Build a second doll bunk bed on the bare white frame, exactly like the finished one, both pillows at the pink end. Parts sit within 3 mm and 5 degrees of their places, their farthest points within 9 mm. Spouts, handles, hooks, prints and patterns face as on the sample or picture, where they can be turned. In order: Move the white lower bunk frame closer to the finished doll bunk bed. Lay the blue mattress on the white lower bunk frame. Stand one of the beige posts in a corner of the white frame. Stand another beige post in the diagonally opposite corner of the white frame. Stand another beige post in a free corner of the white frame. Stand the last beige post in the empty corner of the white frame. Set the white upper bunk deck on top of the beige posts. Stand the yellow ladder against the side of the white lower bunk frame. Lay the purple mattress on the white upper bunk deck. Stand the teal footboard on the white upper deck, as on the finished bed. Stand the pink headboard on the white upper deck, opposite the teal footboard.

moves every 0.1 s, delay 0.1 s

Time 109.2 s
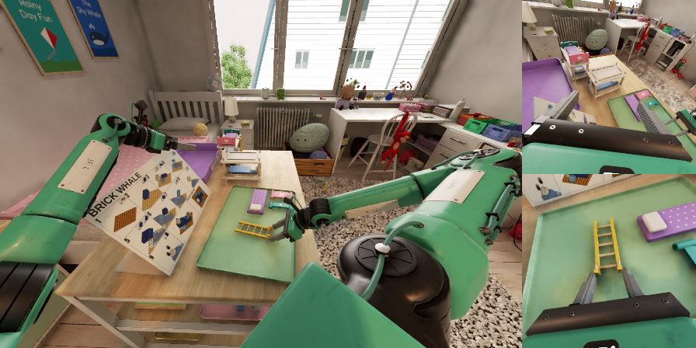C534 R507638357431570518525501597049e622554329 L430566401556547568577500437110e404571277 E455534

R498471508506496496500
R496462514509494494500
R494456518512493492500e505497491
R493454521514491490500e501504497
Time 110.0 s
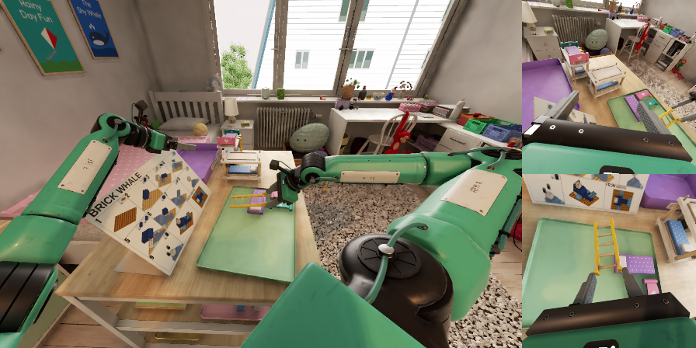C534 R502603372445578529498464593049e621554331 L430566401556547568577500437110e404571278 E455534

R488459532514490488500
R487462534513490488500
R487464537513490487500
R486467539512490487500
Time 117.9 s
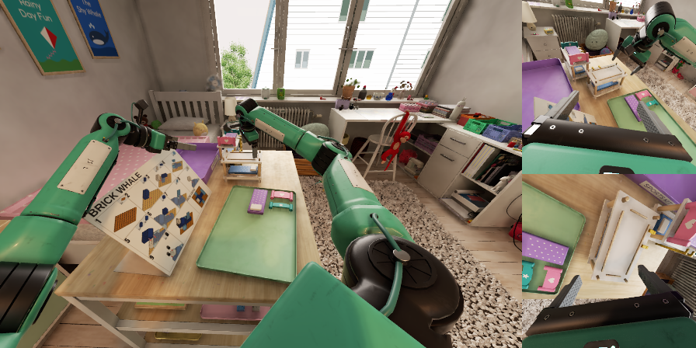C534 R485593441499596529464472589110e557570373 L430566400556547568577500437110e404571277 E455534

R520507476487527508500
R521508476487528506500
R520509476487528505500
R519511476487528504500
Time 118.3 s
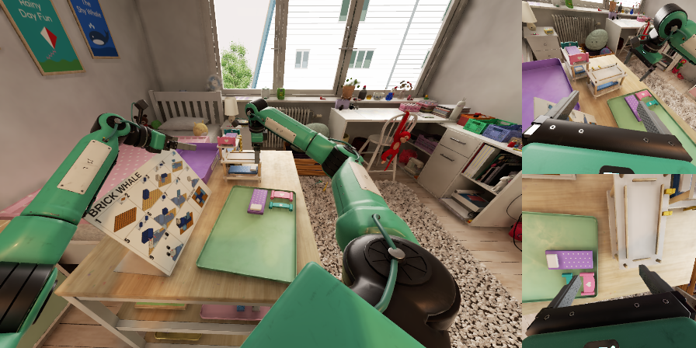C534 R494595430497599512506489599110e566572371 L430566400556547568577500437110e404571277 E455534

R519513477486528503500
R519513477486528502500
R519515477486528500500
R518516478486528499500
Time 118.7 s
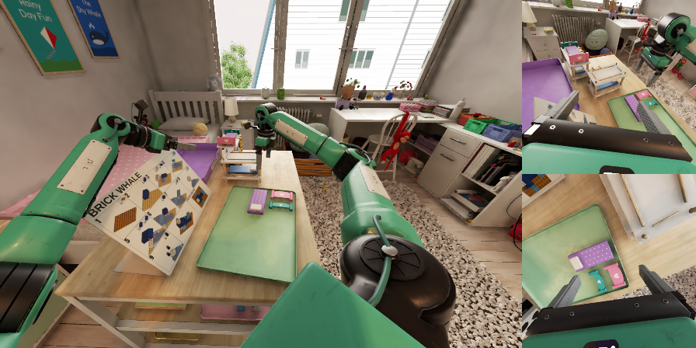C534 R502601419495600493546509588110e574574368 L430566400556547568577500437110e404571277 E455534

R517518479486528498500
R517520480486528496500
R517521481486527495500
R516523481486527494500
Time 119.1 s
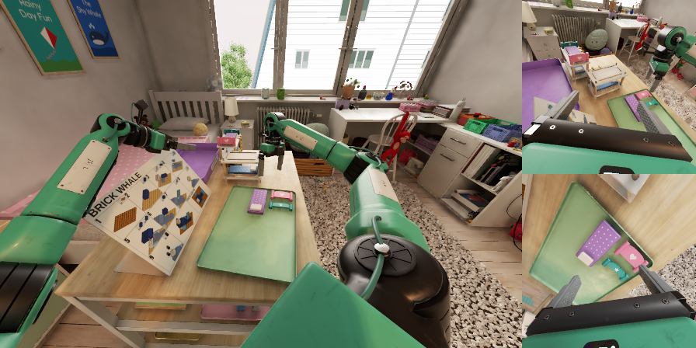C534 R511609409493596473581522554110e582575364 L430566400556547568577500437110e404571277 E455534

R515524483486526492500
R513525484486526491500
R513527485486526490500
R512528486485525490500
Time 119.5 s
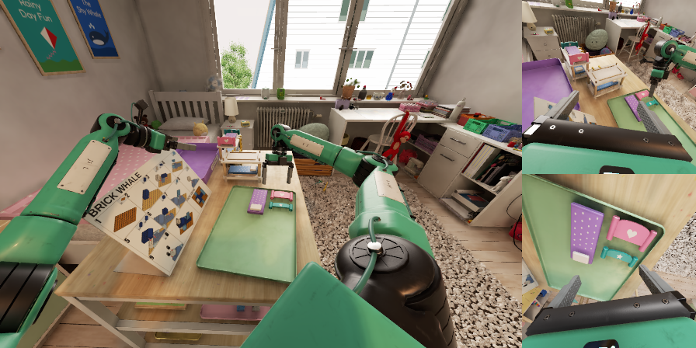C534 R516618402492590458597518519110e587576362 L430566400556547568577500437110e404571277 E455534

R511527488486523489500
R509525490487521489500
R506520493490515491500
R504514496494510494500
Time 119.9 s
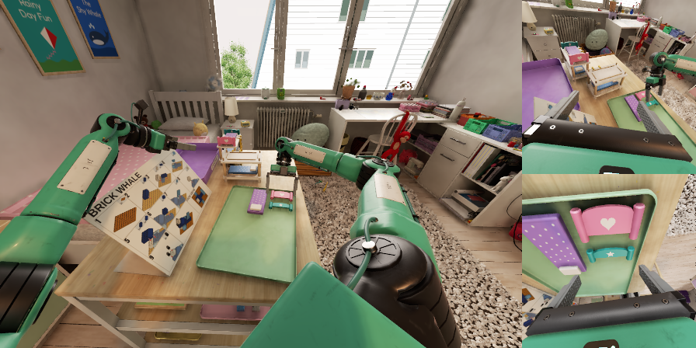C534 R519628397490582444599503487110e588579361 L430566400556547568577500437110e404571277 E455534

R502507499497505497500
hold
hold
hold
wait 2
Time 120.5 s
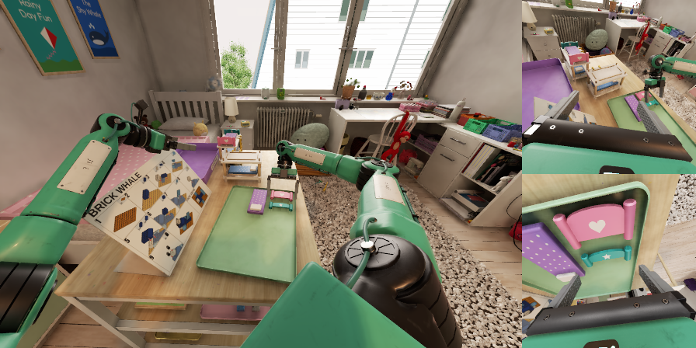C534 R520629396489581442598500482110e588579360 L430566400556547568577500437110e404571277 E455534

R497502502504500500500
R494502502509500499500
R490502503516500497500
R485502504522500496469
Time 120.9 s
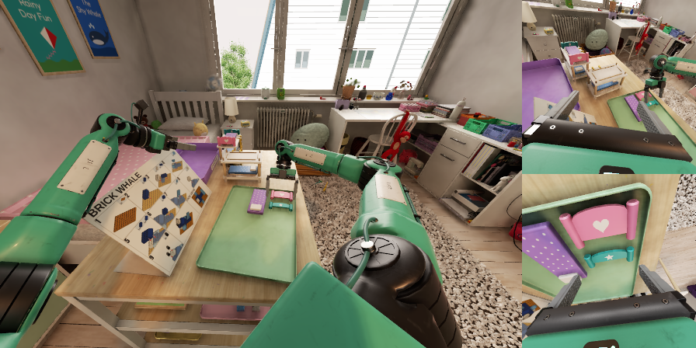C534 R517630396491588454598501482110e590577360 L430566400556547568577500437110e404571277 E455534

R482501505526500496500
R481500505528500495500
R480500505529500495500
R480500505529499495500
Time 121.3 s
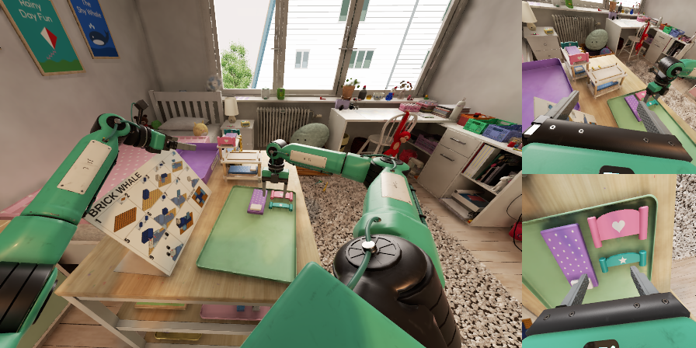C534 R509629398498600493598500482079e592575359 L430566400556547568577500437110e404571277 E455534

R480500505529499495500
R480500505529500495500
R480500505529500495500
R481500505529500495500
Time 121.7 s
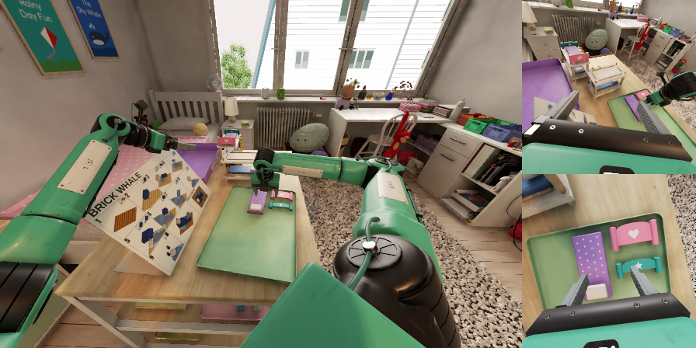C534 R501628400506593536599500483079e589578360 L430566400556547568577500437110e404571277 E455534

R482500504527500495500
R484499504524500496500
R487499503519500497500
R492500502513500498500
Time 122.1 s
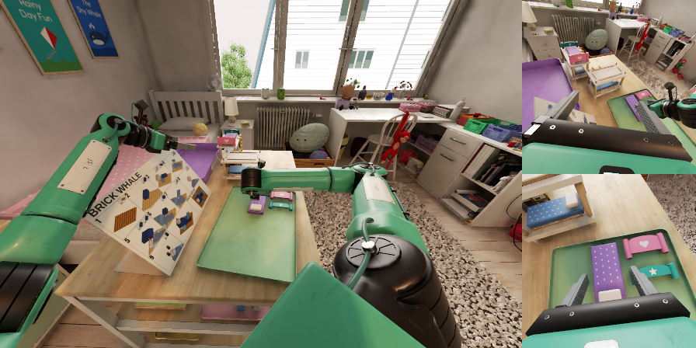C534 R494627400511573568598501483079e581584363 L430566400556547568577500437110e404571277 E455534

R496501502
hold
hold
hold
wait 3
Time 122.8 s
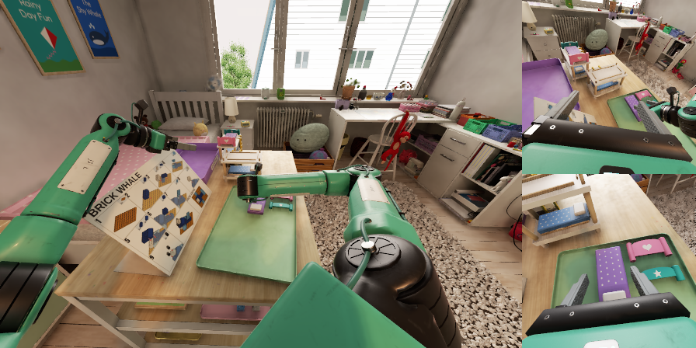C534 R493627401512571570598501483079e580585363 L430566400556547568577500437110e404571277 E455534

hold
hold
R501502501
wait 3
R500507503
R501512504
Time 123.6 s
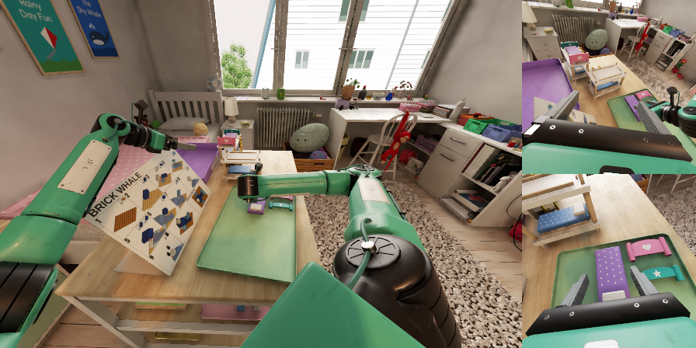C534 R493627401512571570598501483079e580585363 L430566400556547568577500437110e404571277 E455534

R501518506501499500500
R501522508
R501523507
R500520505
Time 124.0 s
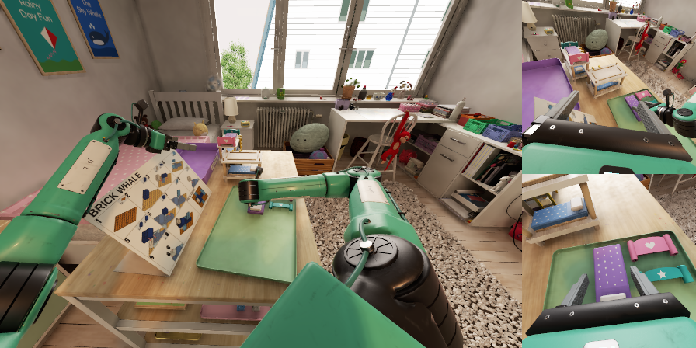C534 R494634403511570570599501483079e580587363 L430566400556547568577500437110e404571277 E455534

R500515504e498500501
R500510503
R500506502
R500505502
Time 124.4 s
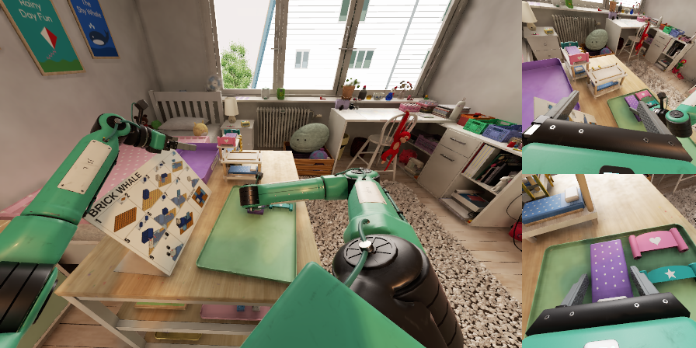C534 R494639404511570570599501483079e580588363 L430566400556547568577500437110e404571277 E455534

hold
hold
R500502501500500500460
R500502501500500500460
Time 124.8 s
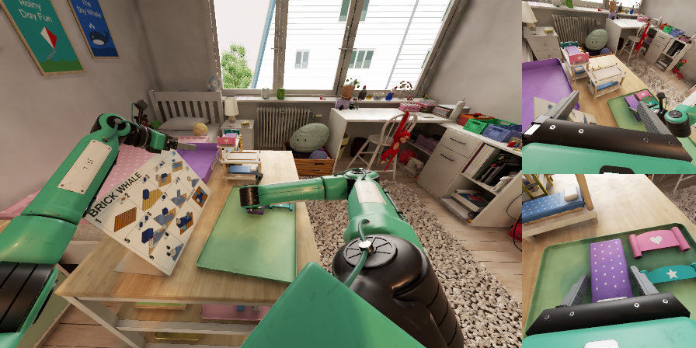C534 R494640404511570570599501483077e580588363 L430566400556547568577500437110e404571277 E455534

R500502501499500500460
R500502501499500500490
R500502501500500500490
R500502501500500500490
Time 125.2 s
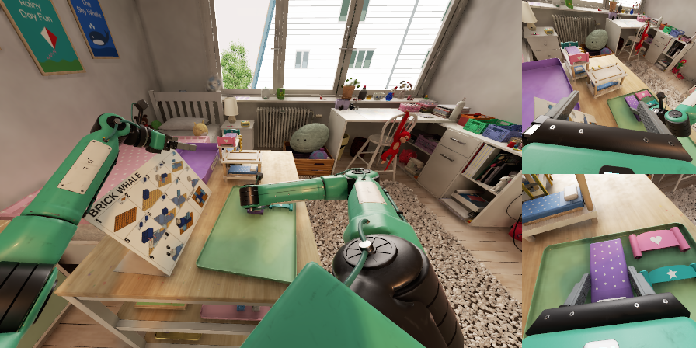C534 R494640404511570570599501483071e580588363 L430566400556547568577500437110e404571277 E455534

hold
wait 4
R500498501
R500492502499499500500
R499482503498496499500
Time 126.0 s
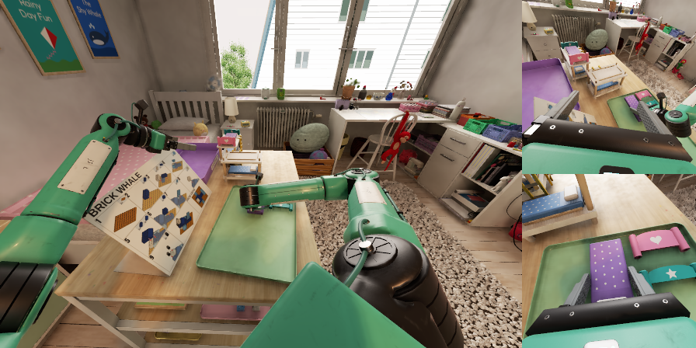C534 R494639404511571570599501484071e580587363 L430566400556547568577500437110e404571277 E455534

R498473505496492498500
R497464508493487498500
R496458511490482497500
R495455513489478497500
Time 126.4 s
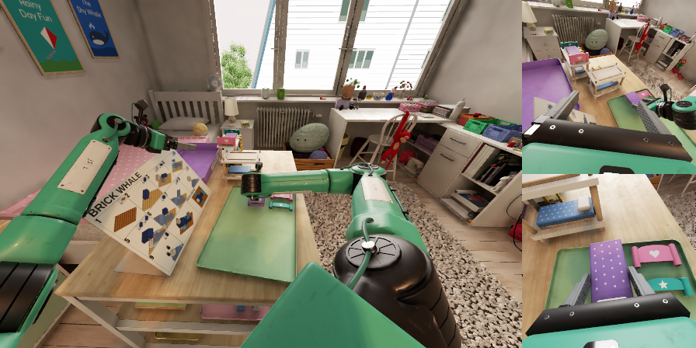C534 R493625406503575566600497499071e585579362 L430566400556547568577500437110e404571277 E455534

R493455516490476498500
R492455519491475499500
R491456521493475499500
R490459524494474500500
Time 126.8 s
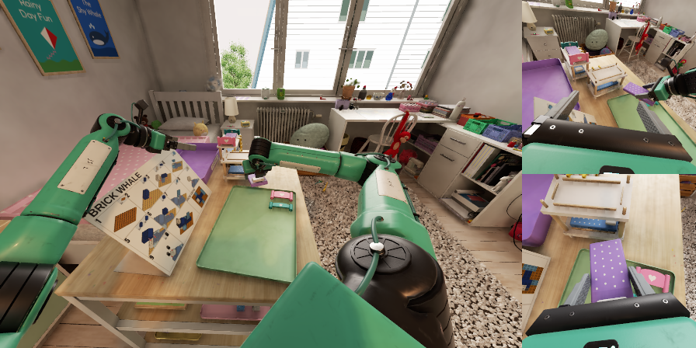C534 R490604413484584552594497535071e587573362 L430566400556547568577500437110e404571277 E455534

R489462528495474501500
R487466533497474503500
R486472537498474504500
R484481541500474504500e474498512
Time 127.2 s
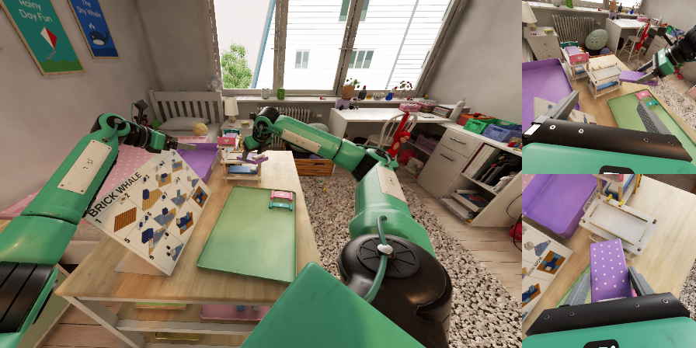C534 R485588425464586536573502568071e581572365 L430566400556547568577500437110e404571277 E455534

R483490544501474505500e469499513
R483502544503474507500
R484514543504475508500
R485526540505476508500
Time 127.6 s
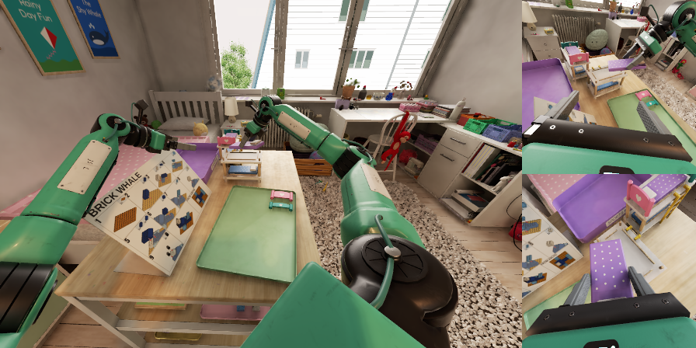C534 R478584443445581520541506591071e566573371 L430566400556547568577500437110e404571277 E455534

R486533535505477509500
R490536527505481508500
R493535519505485507500
R497527512504491504500
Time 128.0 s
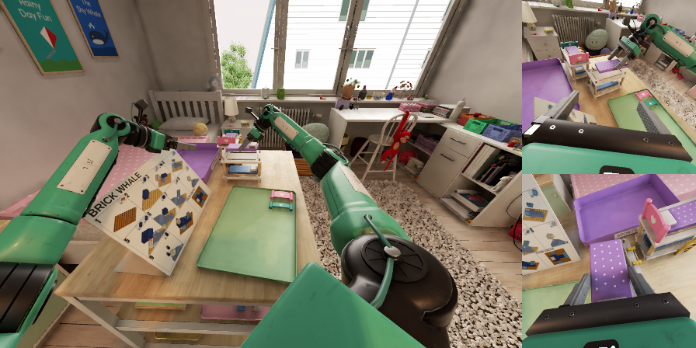C534 R472598456430571505508502600071e551578373 L430566400556547568577500437110e404571277 E455534

R499517507502495502500
R500508503
hold
hold
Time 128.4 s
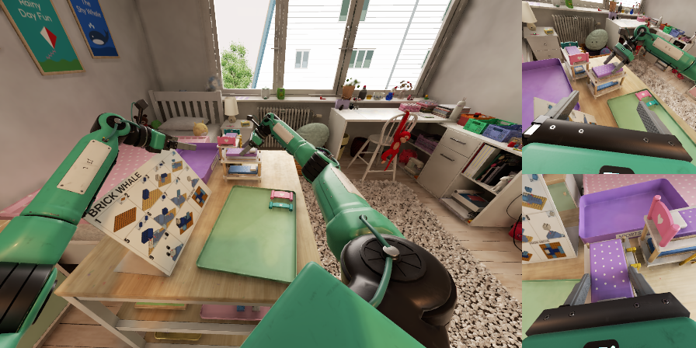C534 R472601458428570503504500600071e548579373 L430566400556547568577500437110e404571277 E455534

hold
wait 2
R499502503
hold
hold
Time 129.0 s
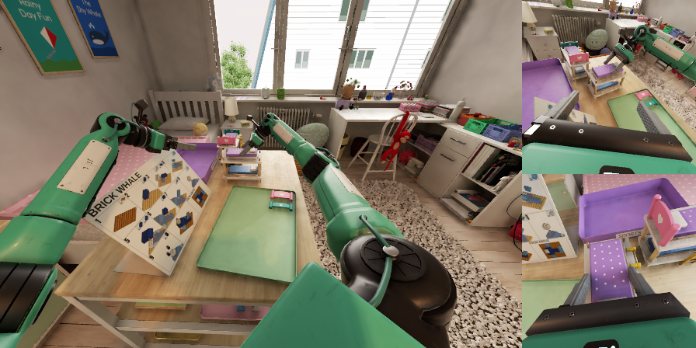C534 R471601458429570503504500600071e548579373 L430566400556547568577500437110e404571277 E455534

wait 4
R500503503
R501505503
R501506502
R500508502
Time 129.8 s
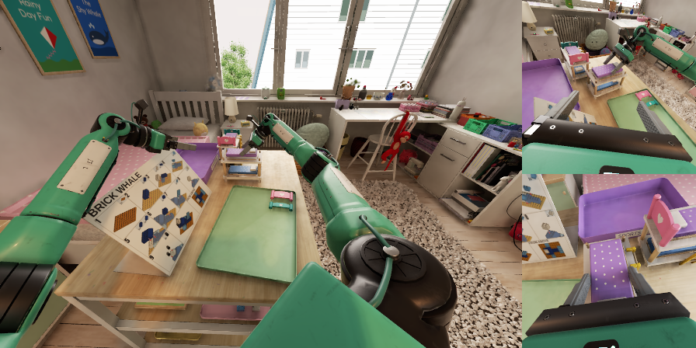C534 R472602458429570503504500600071e548579373 L430566400556547568577500437110e404571277 E455534

R500509502
R500509502
R500507503
R500505503
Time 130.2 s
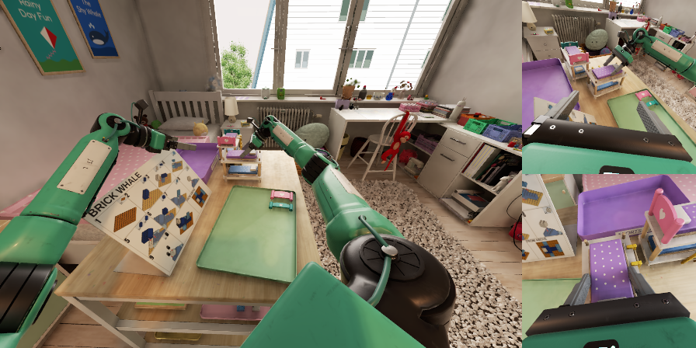C534 R472605458429570503504500600071e548580373 L430566400556547568577500437110e404571277 E455534

R500504502
hold
hold
hold
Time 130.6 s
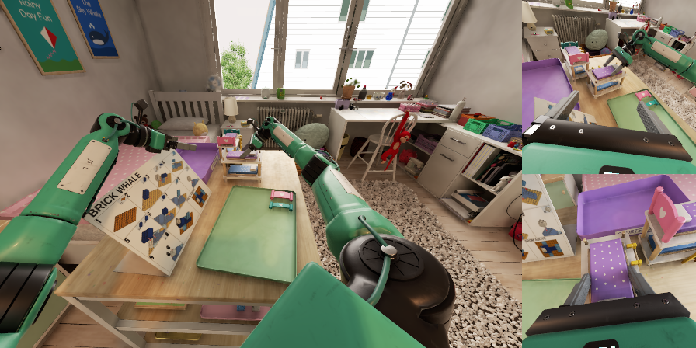C534 R472605458428569503504500600071e548580373 L430566400556547568577500437110e404571277 E455534

R500503502500500499511
hold
hold
hold
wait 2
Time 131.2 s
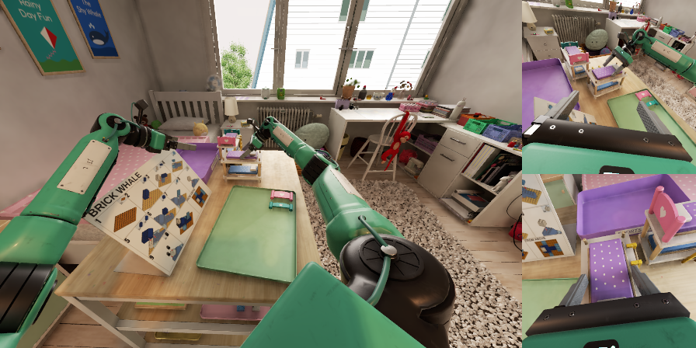C534 R472605458429570503504500600082e548580373 L430566400556547568577500437110e404571277 E455534

R501499503
R503495502
R507487499498501499500
R511481494494503498500
R516479486488507495500
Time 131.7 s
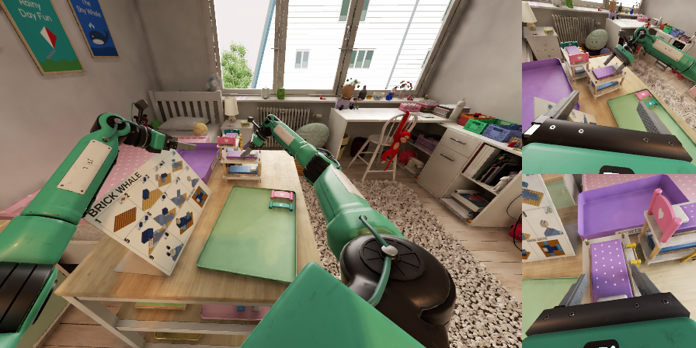C534 R474601457429571503505502600082e551578373 L430566400556547568577500437110e404571277 E455534

R521481479482511493500
R524484472479513491500
R526488468477515489528
R528494465477516488500
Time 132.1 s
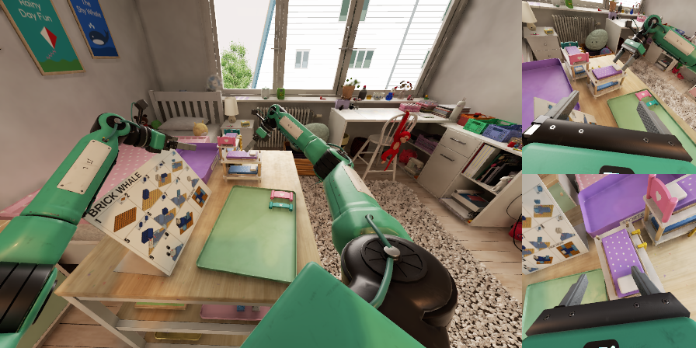C534 R485592444439579492527530592096e562574372 L430566400556547568577500437110e404571277 E455534

R528499464477516487500
R528505464478516487500
R528509465479517486500
R528514465479517485500
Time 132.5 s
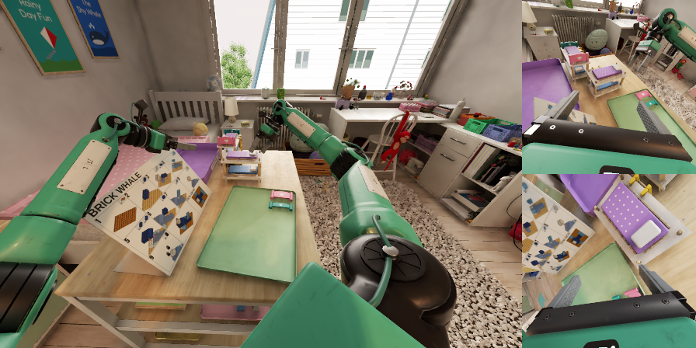C534 R495592430450585481552546572110e575573368 L430566400556547568577500437110e404571277 E455534

R527518466480517484500
R526524467481517483500
R524528469482518483500
R523532472483518482500
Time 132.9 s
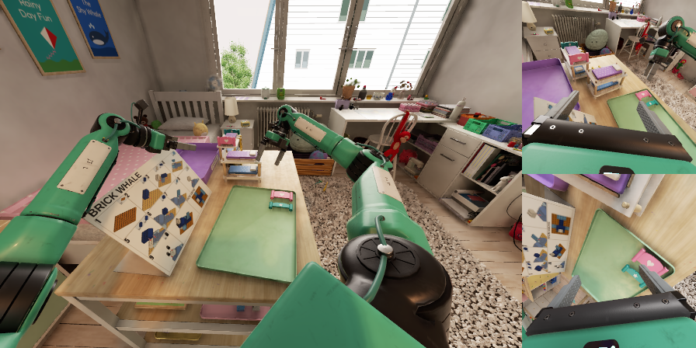C534 R508602413466588466581546537110e585572363 L430566400556547568577500437110e404571277 E455534

R521534475483517481500
R519537477484517480500
R517540480486517480500
R514540483487516480500
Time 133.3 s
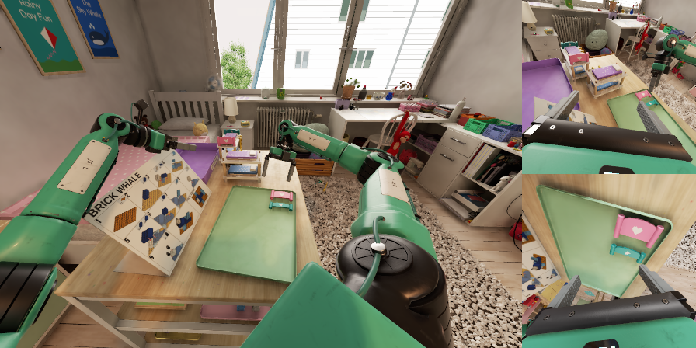C534 R515615403479586454596527508110e589574361 L430566400556547568577500437110e404571277 E455534

R512537486489515482500
R508528491492511486500
R505519495495507491500
R502510498498503495500
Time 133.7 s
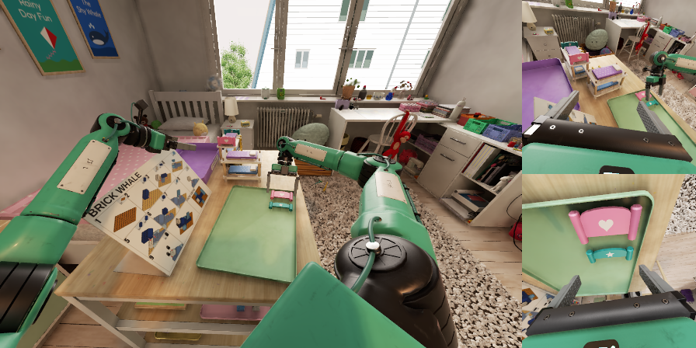C534 R520629397490582444599502486110e588577361 L430566400556547568577500437110e404571277 E455534

hold
R500502502
hold
hold
hold
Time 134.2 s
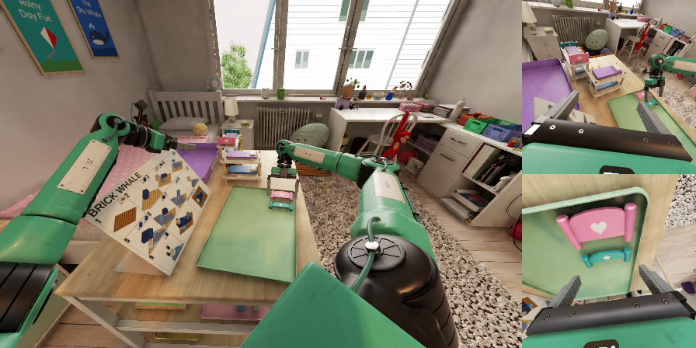C534 R520629397491582444599501485110e588577361 L430566400556547568577500437110e404571277 E455534

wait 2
R499504500499500500460
R499507499499501500460
R499511497500501500460
R499514495500501500461
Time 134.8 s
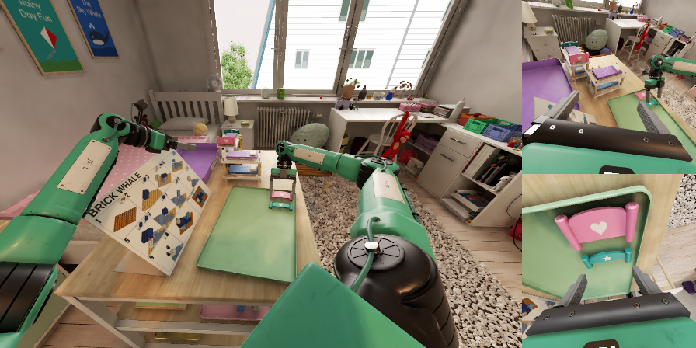C534 R520631396490582444599501484067e588577361 L430566400556547568577500437110e404571277 E455534

R498515494499501500500
R498515496
R499513498
R500511500
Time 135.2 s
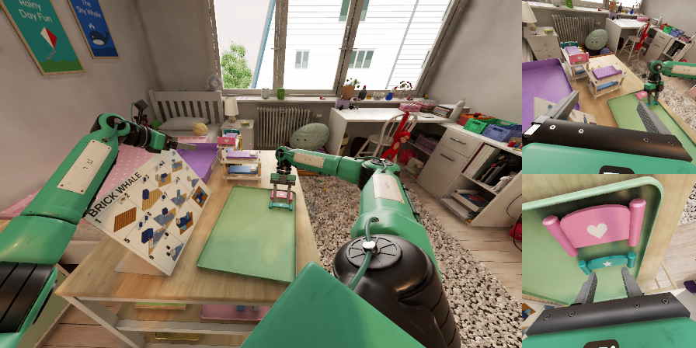C534 R519637394490582443599500483046e589578360 L430566400556547568577500437110e404571277 E455534

R500509501
R500507502
R500506502
hold
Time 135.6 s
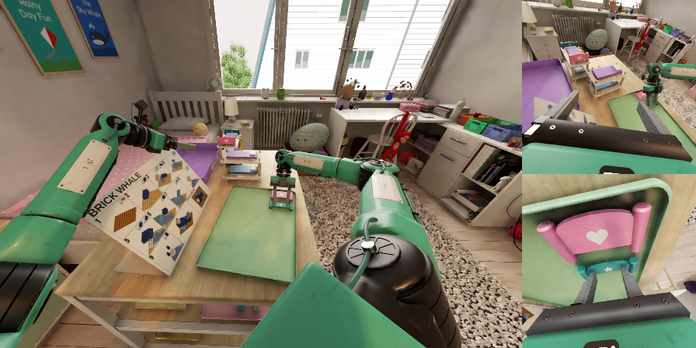C534 R519639394490582443599501483046e588579360 L430566400556547568577500437110e404571277 E455534

hold
hold
R499504502
R498504502
R496504502
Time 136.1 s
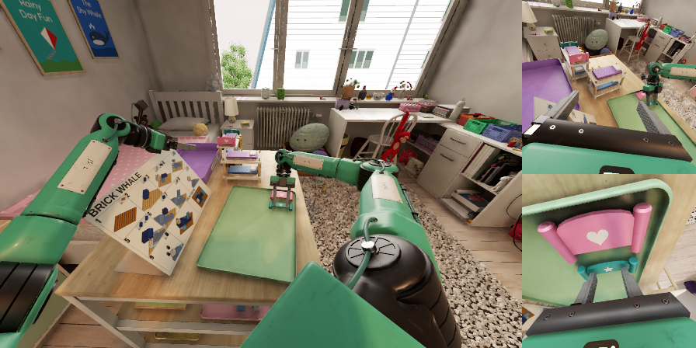C534 R519639394490582443599501483046e588579361 L430566401556547568577500437110e404571277 E455534

R494504502
R492504502
R492504502
R494504502
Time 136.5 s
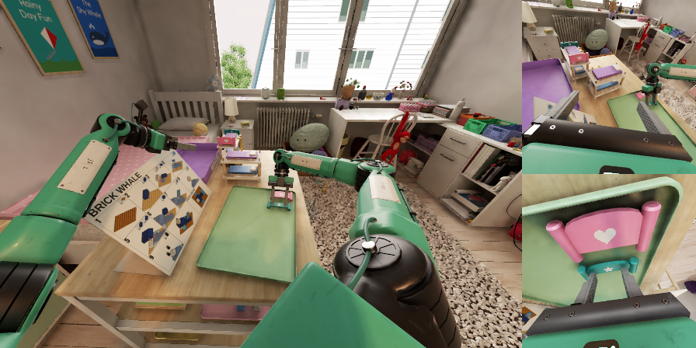C534 R516639394490582443599501483046e586580362 L430566401556547568577500437110e404571277 E455534

R495504502
R497502502
R499499502500500500540
R500493503500501500540
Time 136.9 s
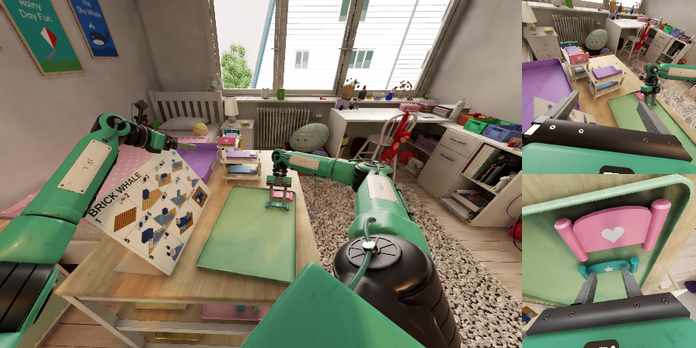C534 R515638394490582443599501483051e585580362 L430566400556547568577500437110e404571277 E455534

R500487504500501500540
R501483506500500500537
R501483507
R501487507
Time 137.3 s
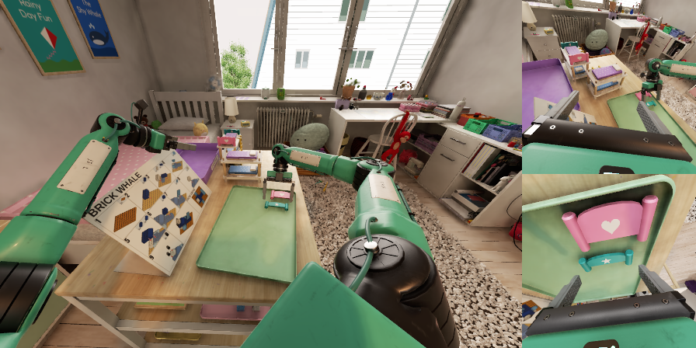C534 R515631396490582444599501483110e585579362 L430566400556547568577500437110e404571277 E455534

R501492505e502493500
R500497504e502493500
hold
hold
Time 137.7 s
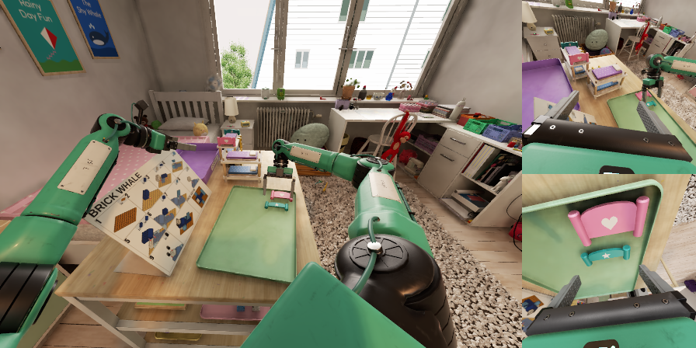C534 R516628397490582443599500483110e585577362 L430566400556547568577500437110e404571277 E455534

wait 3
R500502501
R500502500
hold
hold
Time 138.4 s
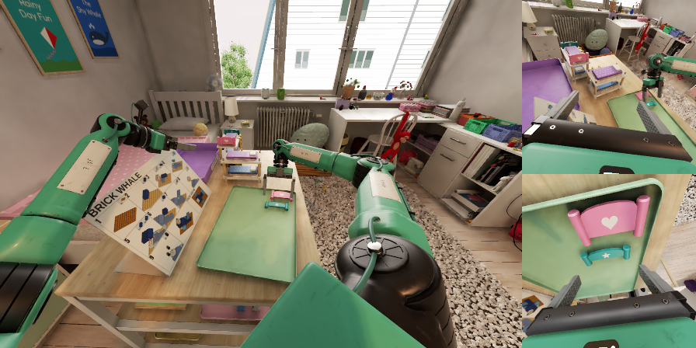C534 R516629397490582443599500483110e585577362 L430566400556547568577500437110e404571277 E455534

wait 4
R499506501
R499511500
R498518498
R498521497
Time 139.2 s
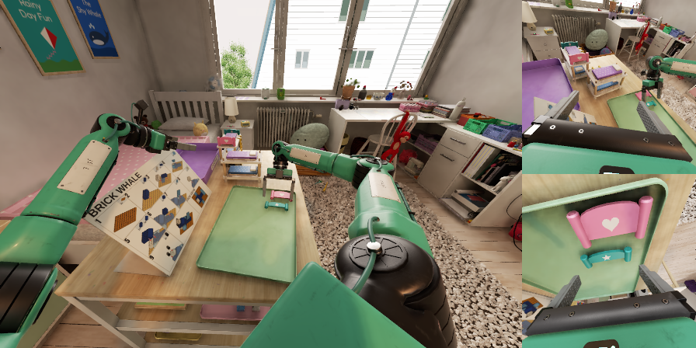C534 R515632396490582443599500483110e585578362 L430566400556547568577500437110e404571277 E455534

R499520498
R499517499
R499514499
R500511500
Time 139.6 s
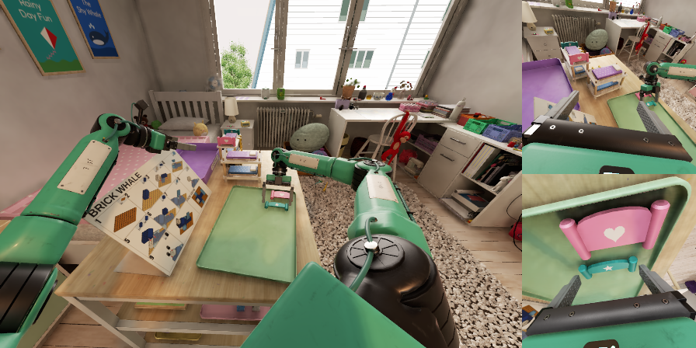C534 R514640395490582443599500483110e585580362 L430566400556547568577500437110e404571277 E455534

R500508501
R500507501
hold
R500503501
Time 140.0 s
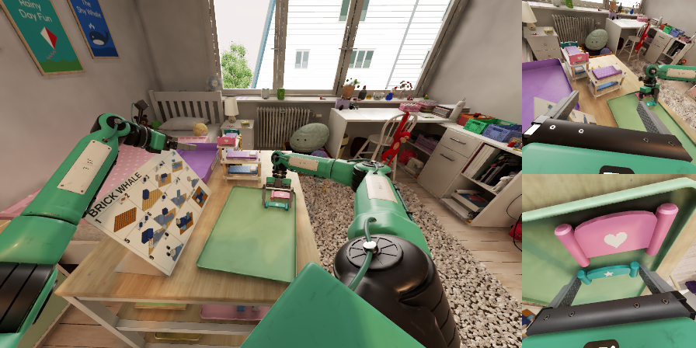C534 R514641395490582443599500483110e584581362 L430566400556547568577500437110e404571277 E455534

R499503501500500500460
R500503501500500500460
R500502501500500500460
R500502502500500500490
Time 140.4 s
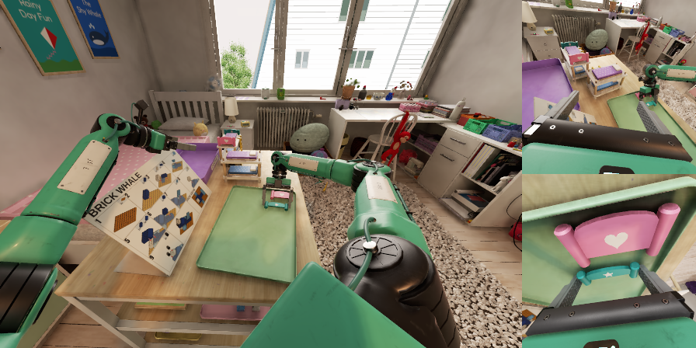C534 R514641395490582443599501483107e585581362 L430566400556547568577500437110e404571277 E455534

R500502502500500500490
R500502501500500500490
R500502501
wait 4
R500498502
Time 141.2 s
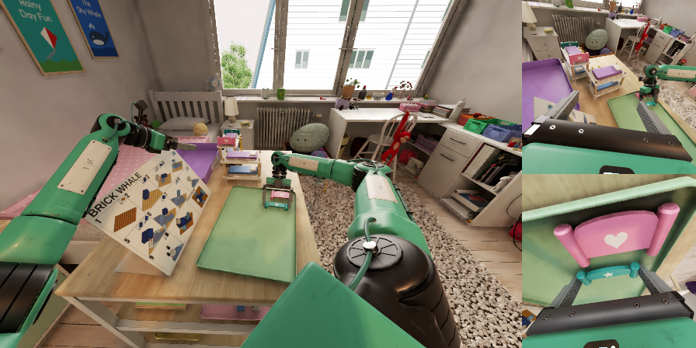C534 R514641394490582444599501483107e585581362 L430566400556547568577500437110e404571277 E455534

R499491502500499501500
R497480505502496505500
R493470508505494510500
R488461513508490515500
